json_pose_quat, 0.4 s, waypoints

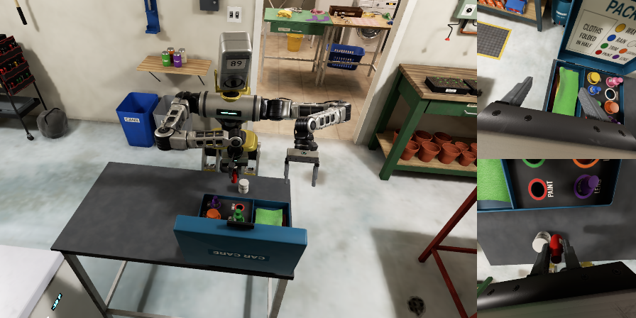R 333 56 127, 0 0 -100, 17 -98 0, 25. L 506 314 289, 61 0 -79, 0 -100 0, 90. Base. Camera 1285 140 1040, -76 -5 -65, -10 99 4
{"right": {"position": [0.333, 0.056, 0.127], "rotation": [0.000, 0.996, 0.087, -0.001], "gripper": 0.025}, "left": {"position": [0.506, 0.314, 0.289], "rotation": [0.001, -0.946, -0.002, -0.325], "gripper": 0.090}, "base": [0.000, 0.000, 0.000]}

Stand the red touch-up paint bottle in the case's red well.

{"right": {"position": [0.429, 0.091, 0.108], "rotation": [0.000, 0.996, 0.087, 0.001], "gripper": 0.022}}
